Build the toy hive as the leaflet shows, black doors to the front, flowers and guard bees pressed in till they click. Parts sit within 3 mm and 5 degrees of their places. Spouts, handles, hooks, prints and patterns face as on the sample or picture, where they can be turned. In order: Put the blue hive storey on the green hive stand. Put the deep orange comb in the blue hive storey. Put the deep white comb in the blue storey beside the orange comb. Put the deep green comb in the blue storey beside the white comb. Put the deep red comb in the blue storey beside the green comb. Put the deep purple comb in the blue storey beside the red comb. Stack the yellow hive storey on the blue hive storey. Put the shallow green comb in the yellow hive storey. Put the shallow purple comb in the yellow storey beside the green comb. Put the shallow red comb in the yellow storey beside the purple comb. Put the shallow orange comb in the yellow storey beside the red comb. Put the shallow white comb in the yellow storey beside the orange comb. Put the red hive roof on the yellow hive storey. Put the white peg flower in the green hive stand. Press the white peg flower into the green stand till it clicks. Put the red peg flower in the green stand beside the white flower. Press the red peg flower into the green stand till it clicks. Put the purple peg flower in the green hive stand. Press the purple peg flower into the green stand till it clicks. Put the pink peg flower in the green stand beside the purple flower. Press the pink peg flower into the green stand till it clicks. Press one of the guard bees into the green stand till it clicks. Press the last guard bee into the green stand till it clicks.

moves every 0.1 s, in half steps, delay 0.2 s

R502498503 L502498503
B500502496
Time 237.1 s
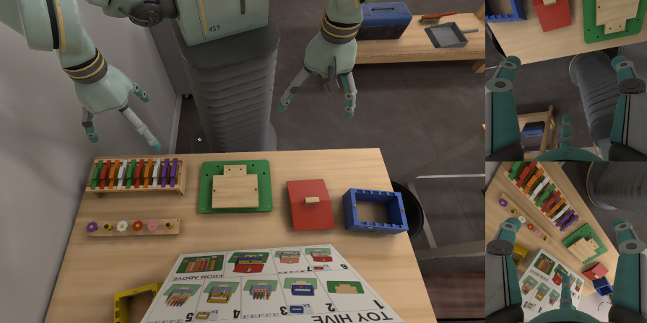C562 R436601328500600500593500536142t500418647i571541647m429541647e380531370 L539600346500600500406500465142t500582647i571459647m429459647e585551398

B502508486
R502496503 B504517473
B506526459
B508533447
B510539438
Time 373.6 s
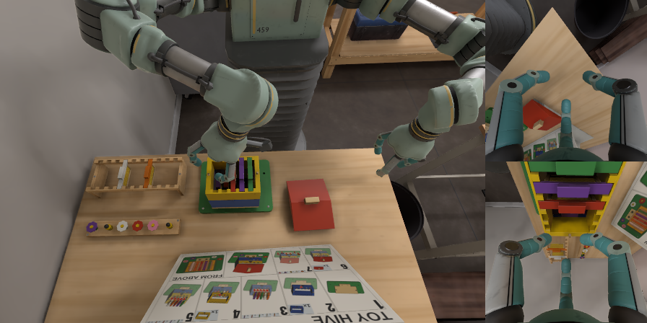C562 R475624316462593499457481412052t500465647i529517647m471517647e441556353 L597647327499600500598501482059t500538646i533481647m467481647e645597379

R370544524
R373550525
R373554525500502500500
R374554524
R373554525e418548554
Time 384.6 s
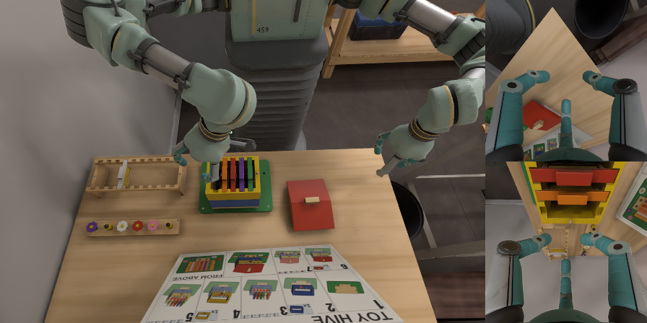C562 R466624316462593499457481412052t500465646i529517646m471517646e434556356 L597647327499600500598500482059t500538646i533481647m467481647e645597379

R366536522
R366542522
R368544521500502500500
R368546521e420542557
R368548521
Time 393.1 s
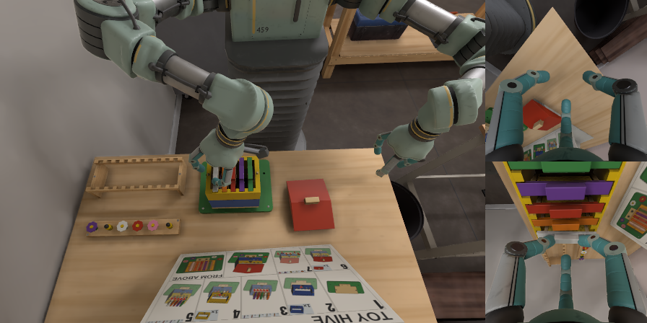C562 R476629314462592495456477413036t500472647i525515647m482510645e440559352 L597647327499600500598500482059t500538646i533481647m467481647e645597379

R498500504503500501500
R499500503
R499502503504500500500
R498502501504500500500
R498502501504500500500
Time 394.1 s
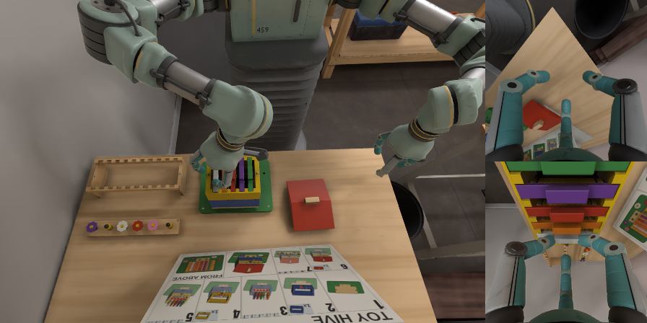C562 R476631314462592498456480413036t500472647i525515647m482510645e440561352 L597647327499600500598500482059t500538646i533481647m467481647e645597379

Rt500504499i496494498
Rt500501500i499498500
Rt500499500i501500500m499500500
Rt500498500i502501500m498501500
Rt500496500i503501500m496502500
Rt500495500i504502500m496503500
Rt500493500i507503500m492505501
Rt500492500i507503500m492505502
Ri507502500
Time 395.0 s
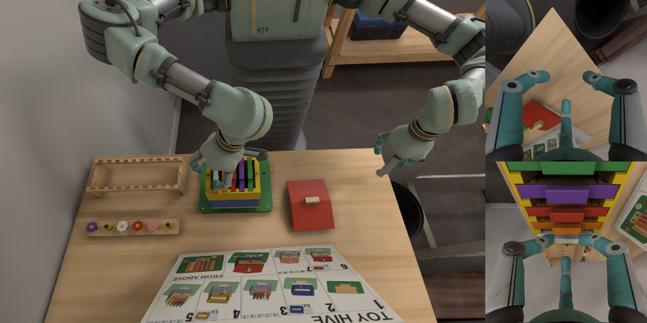C562 R476631314462593499456481412042t500469646i527517647m478512645e440561352 L597647327499600500598500482059t500538646i533481647m467481647e645597379

Rt500494500
R498498501i505501500m498501500
R498486501t500499500i502499500
R492472498t500503500i497497500m503498499
R468458486t500506499i494496499m505497498
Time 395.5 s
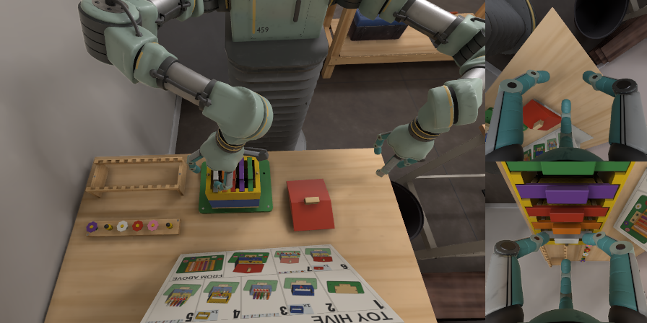C562 R476631314462593499456481412057t500461646i532519646m471517646e440561352 L597647327499600500598500482059t500538646i533481647m467481647e645597379

R441456472m505497499
R413476456t500501501i500501501m497502501
R394504447t500499501
R383534442
R382550440
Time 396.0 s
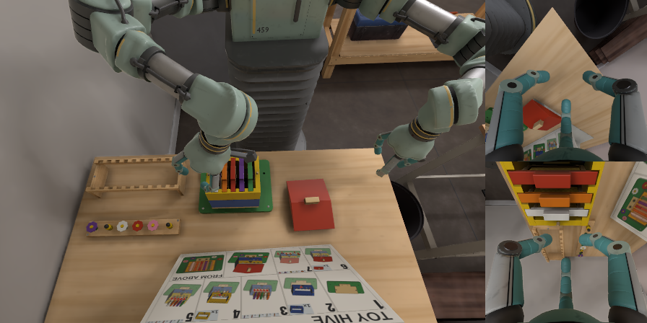C562 R470625310462593499456481412047t500467646i528516645m474515645e438557354 L597647327499600500598501482059t500538646i533481647m467481647e645597379

R389556443
R396554448
R417544459
R439532472
R465518484
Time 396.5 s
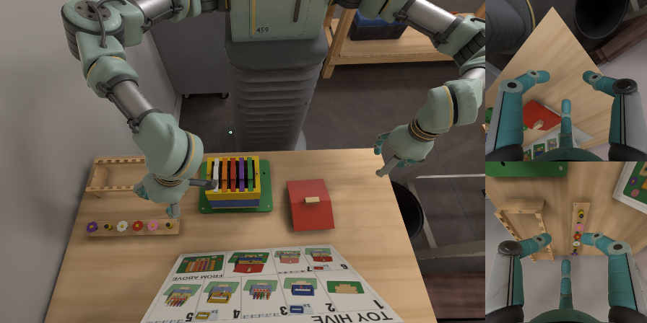C562 R446635297462593500455482412053t500465646i530517647m470517647e430564355 L597647327500600500598500482059t500538646i533481647m467481647e645597379

hold
hold
R498498504
hold
hold
B501499499
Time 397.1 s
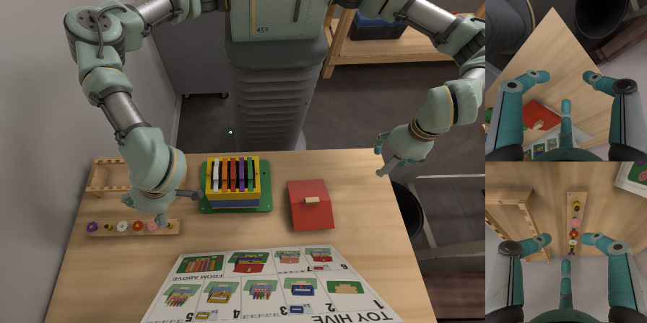C562 R440638294462593500456481412053t500465646i530518647m470517647e429568355 L597647327500600500598500482059t500538646i533481647m467481647e645597379

B506492493
B516481483
B524471473
B527467469
B524471474
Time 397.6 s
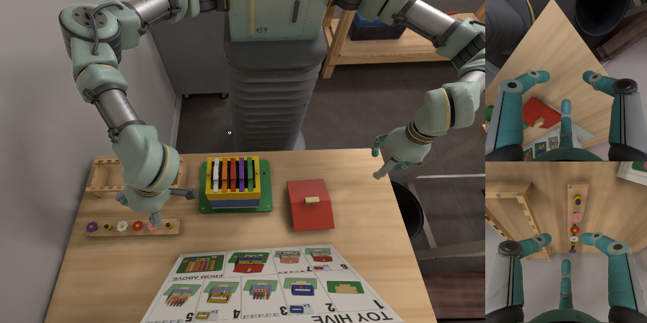C562 R435636294461592500454481413053t500465646i530518647m470517647e423568354 L593647324499600499598501480059t500538646i533481647m467481647e640597373

B515483485
hold
hold
hold
hold
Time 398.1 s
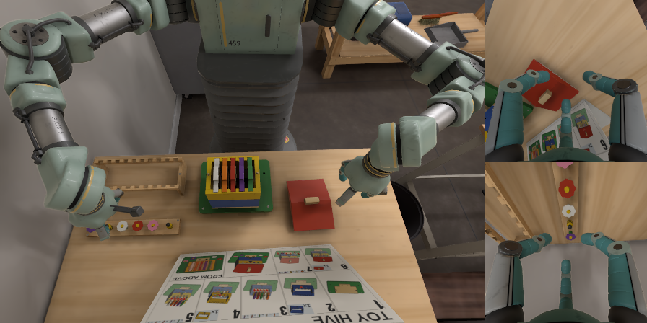C562 R408640288463593504447483417053t500465646i530518647m470517647e404567352 L567647306501600500596499472059t500538646i532481647m467481647e623597355

R486512492502500499500
hold
hold
R504492507
hold
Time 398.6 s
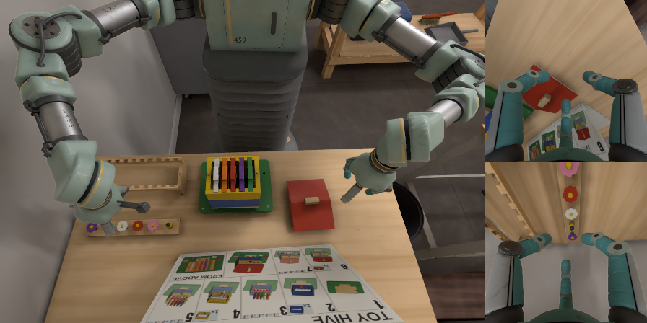C562 R411639289462593504448482417053t500465646i530518647m470517647e406568351 L570647308500600500596500473059t500538646i532481647m467481647e623597355

hold
hold
hold
hold
R499502503498504497500t500505500i495497500m504498500 L483498503500504500500
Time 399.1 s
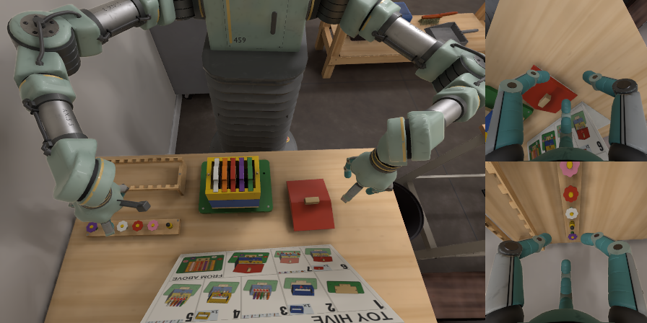C562 R411638290462592503448481417053t500465646i530518647m470517647e406568352 L571647308499600500596500473059t500538646i532481647m467481647e623597355

R499508503497508495500 L464498503500506500500
R497522499495514487500t500505500m504498500 L429500503500514500500
R493536497491522482500t500505500i496497500m504498500 L398502501500520500500
R491548493488528477500t500501500i498499500m502499500 L378506499499524498500
R491556496489532474500t500504499i494496498m506497498 L376510500499524498500
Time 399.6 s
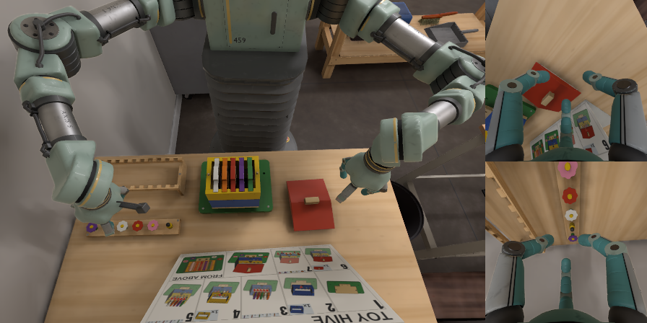C562 R411639290465593503445482419044t500470646i526515647m473515647e405569352 L566647308499600500595501470059t500538646i533481647m467481647e620597353

R492558495488534472500t500501500i498499500m502499500 L405520501499518498500
R492558495486536473500t500505499i494497498m505497498 L441526503500512500500
R495556496486534473500t500501500i499500500m500500501 L474522504
R496550498487532475500t500499501i502501501m499500501 L492514502
R497540499490526480500t500498501
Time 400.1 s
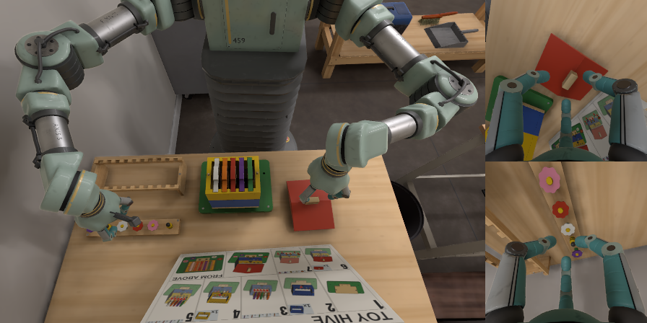C562 R410649288480598503428487432035t500474646i521512646m478513646e400579353 L547650307501600500590499457059t500538646i532481647m467481647e606600343

R497528499493518485500
R500516500495510491500
hold
hold
hold
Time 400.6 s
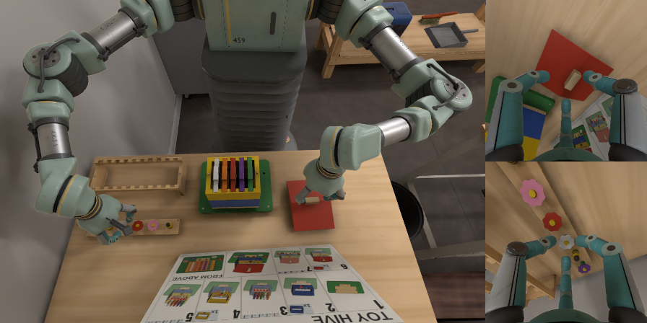C562 R410659287495600498415494447036t500474647i523513647m477513647e396586356 L545652308500600500590500456059t500538646i532481647m467481647e605601342

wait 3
R504496502
hold
hold
R502496503 L502510503
L502524503
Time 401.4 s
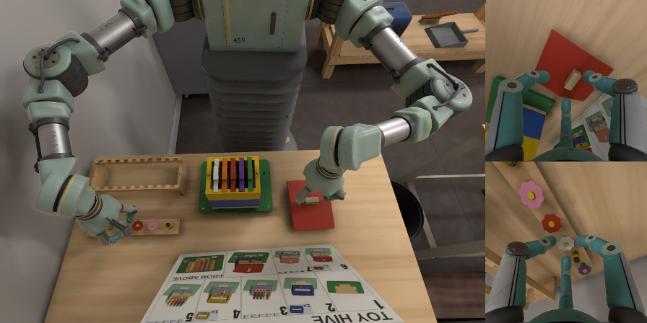C562 R410659287495600497415495448036t500474647i523513647m477513647e395587356 L545652308500600500590500456059t500538646i532481647m467481647e605601343

L502536503
L502538503
L501528502
hold
hold
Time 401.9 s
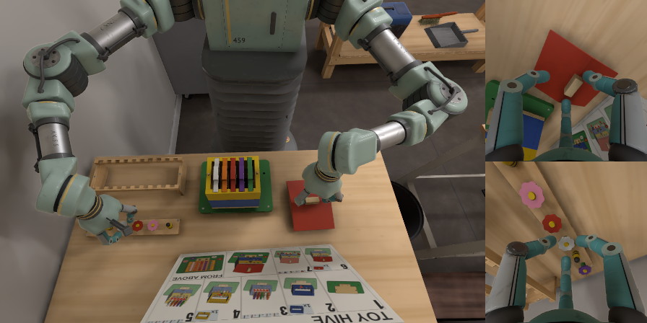C562 R410659287495600497415495448036t500474647i523513647m477513647e395587356 L545658308500600500590500456059t500538646i532481647m467481647e605604343

Lt500497500i496502500m504502500
Lt500489500i490506500m510506500
Lt500489500i490506500m510506500
Lt500489500i490506500m510506500
Lt500500499i499501499m502501499
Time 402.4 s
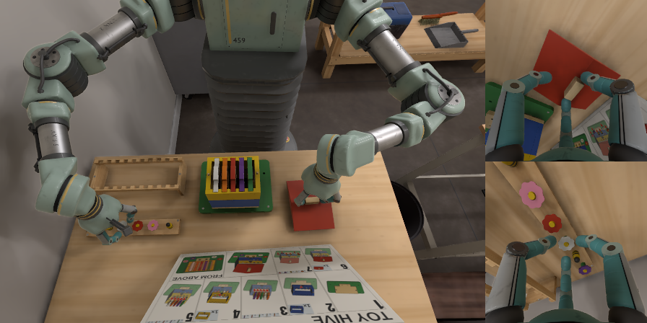C562 R410659287495600497415495448036t500474647i523513647m477513647e395587356 L545659308500600500590500456047t500532646i527484647m472484647e605605343

Lt500497498i497502498m506504497
Lt500494497i494504496m510507495
hold
Lt500491497i493504497m510509496
Lt500490497
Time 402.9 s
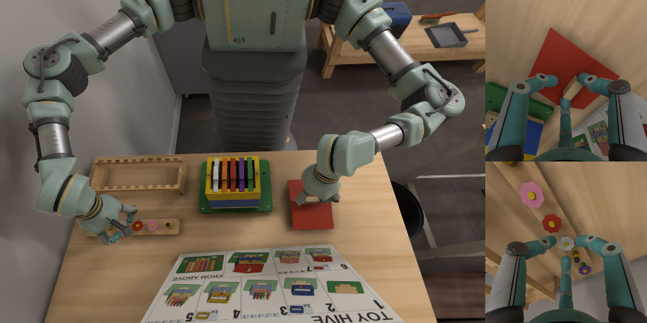C562 R410659287495600497415495448036t500474647i523513647m477513647e395587356 L545659308500600500590500456039t500530646i520488645m475484646e605605343

Lm508510496
Lm507511496
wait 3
Lm507513496
L499496503
hold
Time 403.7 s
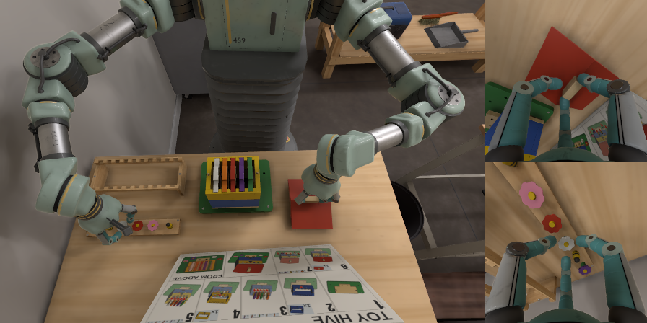C562 R410659287495600497415495448036t500474647i523513647m477513647e395587356 L545659308500600500590500456032t500529646i514492642m477483646e605605343

hold
L499482503500502500500
L498462501500504500500
L493434500500514500500
L486412497500524500500
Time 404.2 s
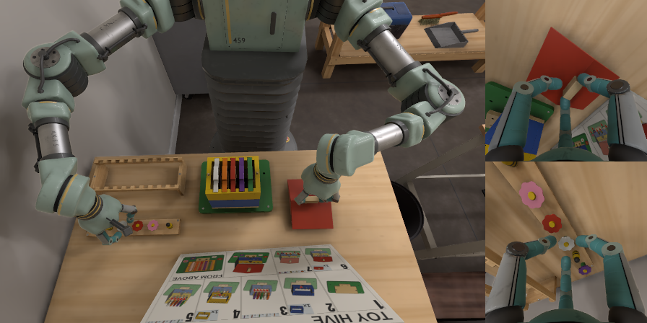C562 R410659287495600497415495448036t500474647i523513647m477513647e395587356 L545658308500600500590500455033t500529646i514492642m476484646e605605343

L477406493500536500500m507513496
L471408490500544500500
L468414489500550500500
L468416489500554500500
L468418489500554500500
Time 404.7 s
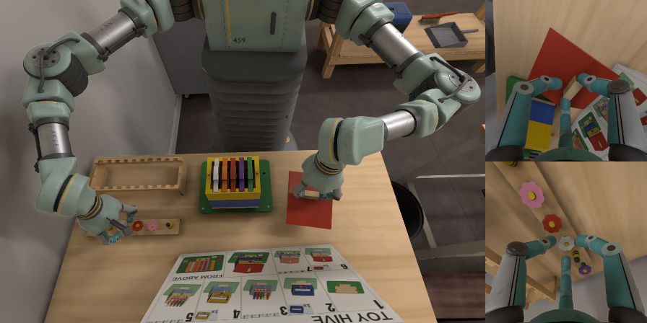C562 R410659287495600497415495448036t500474647i523513647m477513647e395587356 L541643306500600500579500438033t500529646i514492642m475485647e603594340

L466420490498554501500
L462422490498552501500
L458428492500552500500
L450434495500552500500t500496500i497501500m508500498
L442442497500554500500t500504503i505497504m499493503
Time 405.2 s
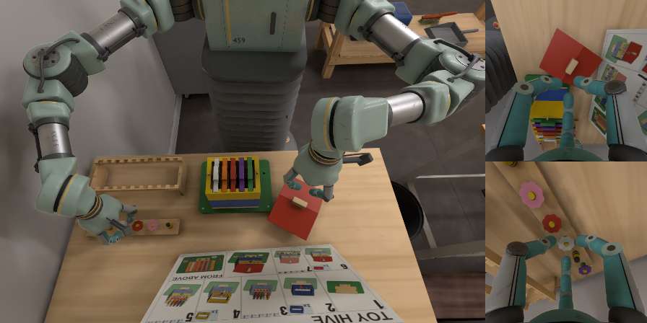C562 R410659287495600497415495448036t500474647i523513647m477513647e395587356 L534627303500600500551500414021t500521643i514492642m481495643e596581337

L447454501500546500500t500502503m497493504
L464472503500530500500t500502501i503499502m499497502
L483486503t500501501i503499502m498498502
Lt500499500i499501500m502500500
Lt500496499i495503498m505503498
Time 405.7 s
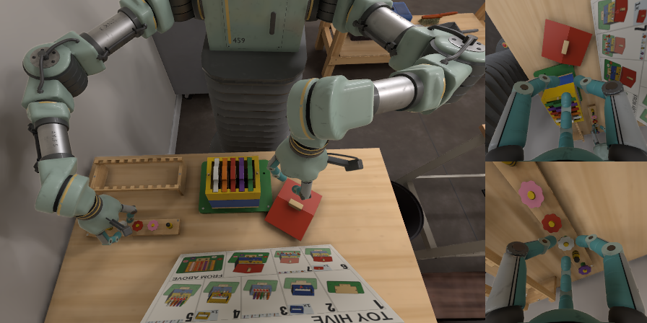C562 R410659287495600497415495448036t500474647i523513647m477513647e395587356 L524618303500600500523500403025t500522646i517490645m482490646e586571335

Lt500499500i501499500m499499500
L504502502t500507501i508495501m492496501
L507512503500496500500t500517501i517490502m483491502
L515532505500490500500t500516501i515491501m485491501
L526562505500482500500
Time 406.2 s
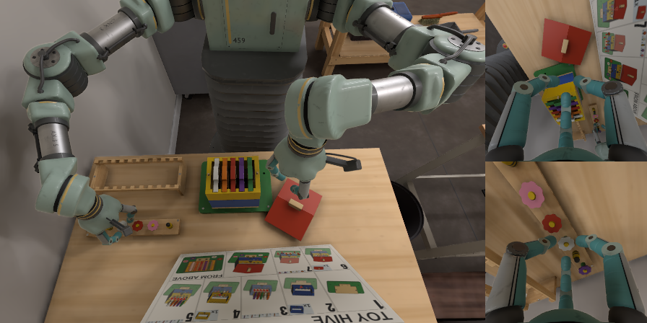C562 R410659287495600497415495448036t500474647i523513647m477513647e395587356 L524618303500600500522500403031t500524646i520489646m480488646e586571334

L536590506500476500500t500504500
L546612507500470500500
L549620508498468501500m499500500
L545618508498470501500
L537604508498476501500
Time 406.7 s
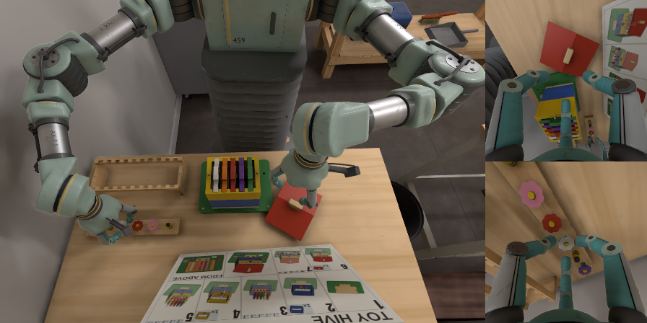C562 R410659287495600497415495448036t500474647i523513647m477513647e395587356 L529633303500600500536500407059t500538647i533481647m468481647e591580335

L525582506500484500500
L514556503500490500500
L507530503
hold
L501502502
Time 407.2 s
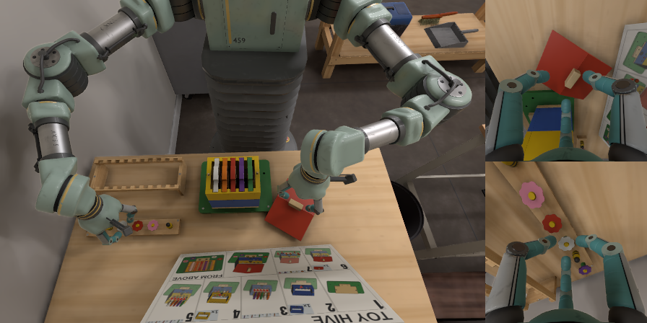C562 R410659287495600497415495448036t500474647i523513647m477513647e395587356 L535651304500600500548500412059t500538647i533481647m467481647e597594338

hold
hold
L499512503
L499526503
L499536503
L501538502
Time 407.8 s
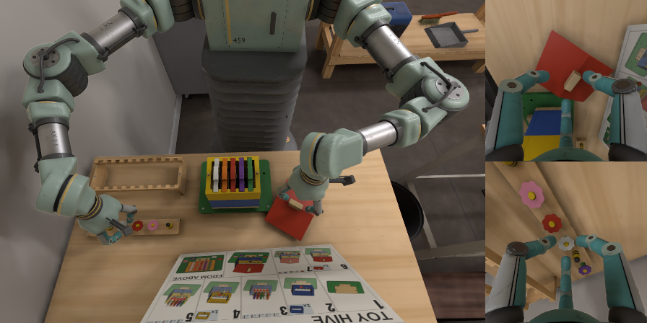C562 R410659287495600497415495448036t500474647i523513647m477513647e395587356 L535653304500600500549500413059t500538647i533481647m467481647e597596338

L501526502
hold
hold
Lt500495500i496502500m504502500
Lt500488500i489506500m511506500
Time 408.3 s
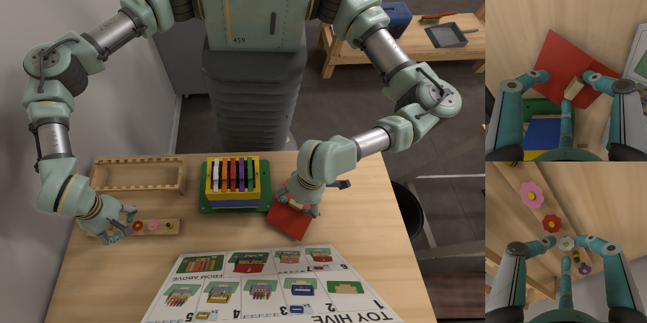C562 R410659287495600497415495448036t500474647i523513647m477513647e395587356 L535659304500600500549500413059t500538647i533481647m467481647e597600338

Lt500488500
Lt500489500i490506500m510506500
Lt500499499i499501499m502502498
Lt500496497i497502497m506506496
Lt500493496i495503496m510508494
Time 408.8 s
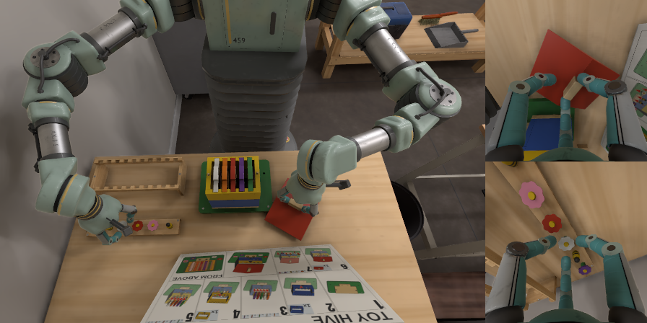C562 R410659287495600497415495448036t500474647i523513647m477513647e395587356 L535659304500600500549500413040t500529648i522487647m474484648e597600338

hold
Lt500490497i494503498m510509496
hold
hold
Lm509510496
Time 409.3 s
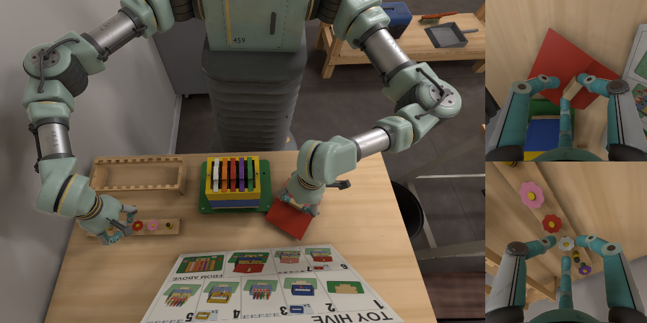C562 R410659287495600497415495448036t500474647i523513647m477513647e395587356 L535660304500600500549500413035t500529646i516490643m476484646e597600338

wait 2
L501484502
L501468502
L501436502
L502406503m509512496
L500380504
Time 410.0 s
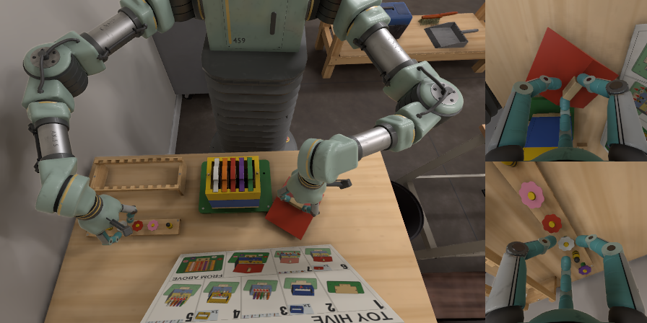C562 R410659287495600497415495448036t500474647i523513647m477513647e395587356 L535658304500600500549500413033t500528646i514491642m476483646e597599338

L500366504501502502500
L498360504
L493362504500506500500
L477382512500518500500
L457410519500532500500e456442489
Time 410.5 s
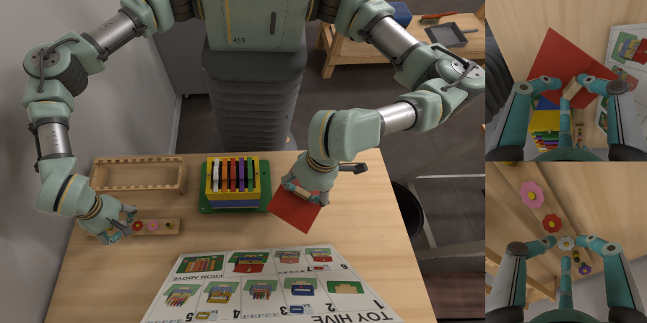C562 R410659287495600497415495448036t500474647i523513647m477513647e395587356 L535634304499600500548500412033t500528646i514491642m476484646e597585337

L441440522500542500500m508513495e447464485
L432462522500546500500
L431476521500548500500
L431482521500548500500
L429484522500550500500
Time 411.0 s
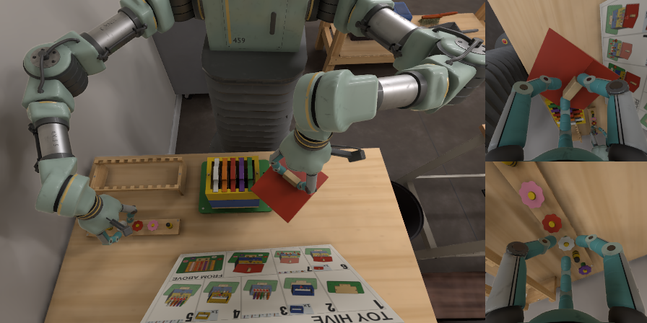C562 R410659287495600497415495448036t500474647i523513647m477513647e395587356 L527620307500600500530500405033t500529646i514491642m476484646e590573336

L428486520498550501500
L428488520498550501500
L428490520498548501500m507513496
L428494520500548500500
L428498520500548500500
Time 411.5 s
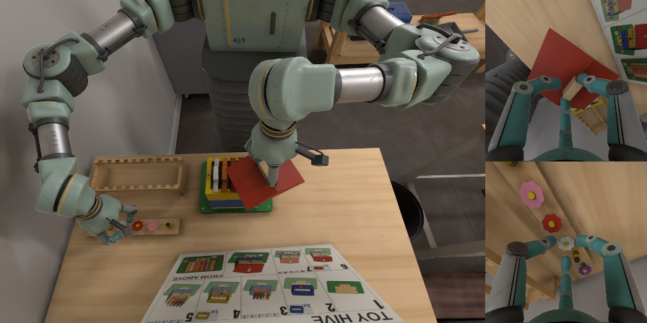C562 R410659287495600497415495448036t500474647i523513647m477513647e395587356 L512617310500600500496500400033t500529646i514491642m476484646e578569333

L431500518500548500500
L438502516498544501500
L450500514498536501500
L464500510498526501500
L481498507
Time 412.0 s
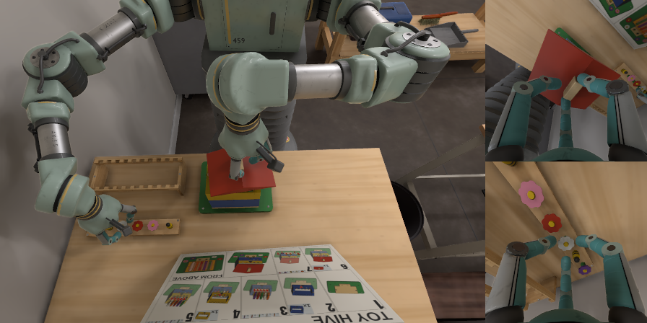C562 R410659287495600497415495448036t500474647i523513647m477513647e395587356 L498617313500600500464500407034t500529646i514491642m475485647e565567332

hold
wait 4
L502498503
hold
hold
L504504502502500499500
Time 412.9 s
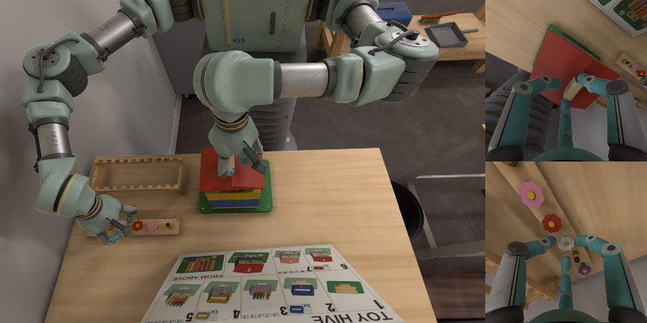C562 R410659287495600497415495448036t500474647i523513647m477513647e395587356 L493617314500600499454499411034t500529646i514491642m475485647e561567332

L503508501
L503512501
L503510501
L504508502
L504508502
L502510503
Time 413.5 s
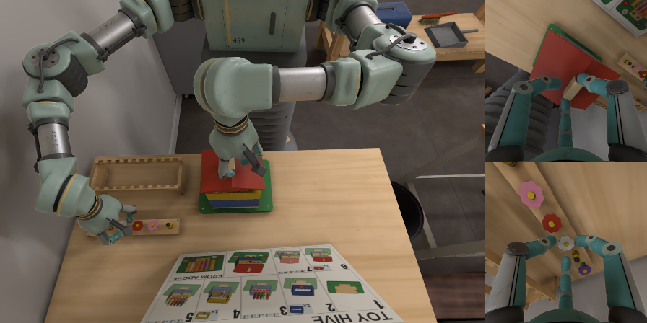C562 R410659287495600497415495448036t500474647i523513647m477513647e395587356 L493619314501600500454500411034t500529646i514491642m475485647e561568331

L502510503
L502510503
L502508503
hold
hold
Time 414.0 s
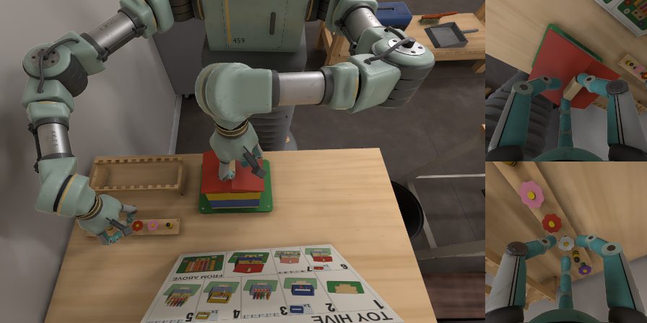C562 R410659287495600497415495448036t500474647i523513647m477513647e395587356 L493622314501600500454500411034t500529647i514491642m475485647e561569331

hold
L502500503t500493498m507508497
Lt500497499m502503499
Lt500501500i501500500m499500500
Lt500502500i502499500m498499500
Lt500503500i503498500m497499500
Lt500504500i504497501m496498500
Lt500507500i511493503m494497500
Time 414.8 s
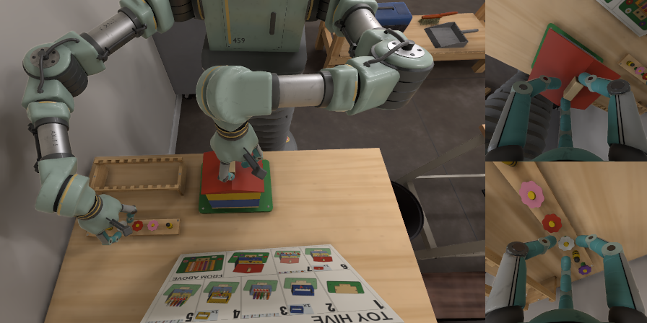C562 R410659287495600497415495448036t500474647i523513647m477513647e395587356 L493623314501600500454500411037t500531647i515491642m474484647e561570331

Lt500504500i512493503m493497500
Li511494503m494498500
Li507496502m497499500
L503494501i504498501m501501500
R502500503 L503484501
